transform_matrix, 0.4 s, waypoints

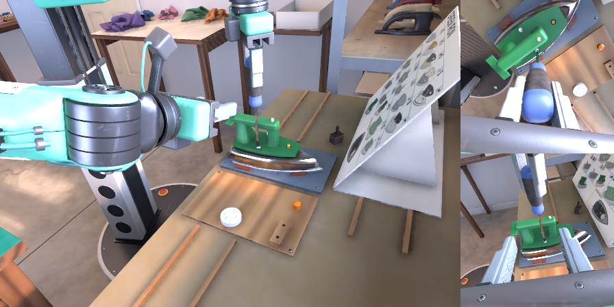R 403 -367 1032, 32 88 -35, 94 -34 -1, 52. L 453 -228 1023, -1 -1 -100, 39 -92 0, 29. Base. Camera 528 -794 1254, -20 79 -58, 98 17 -11
right matrix: 0.127 0.939 0.319 0.403 0.326 -0.344 0.881 -0.367 0.937 -0.008 -0.350 1.032; gripper: 0.052
left matrix: 0.921 0.389 -0.008 0.453 0.389 -0.921 -0.007 -0.228 -0.010 0.003 -1.000 1.023; gripper: 0.029
base: 0.000 0.000 0.000

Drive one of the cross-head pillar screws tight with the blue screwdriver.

left matrix: 0.525 0.851 -0.010 0.454 0.851 -0.525 -0.004 -0.229 -0.009 -0.006 -1.000 1.019; gripper: 0.018
